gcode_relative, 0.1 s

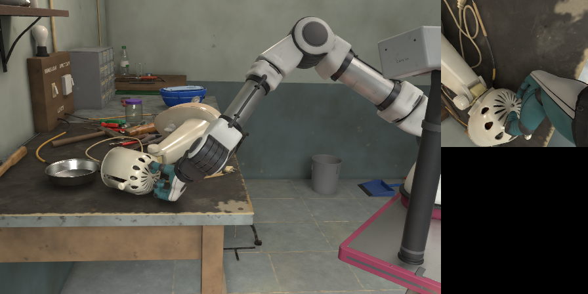R 856 362 55, 98 20 -6, 1 -30 -95, 19, tips 17 23 107, 17 71 108, 7 44 74, -10 40 66. Camera 87 989 457, 62 -73 -30, -76 -65 3

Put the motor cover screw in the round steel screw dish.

G91 G1 X-0.2 Y0.2 Z0.6 A9.0 B1.7 C-0.5 S19.1
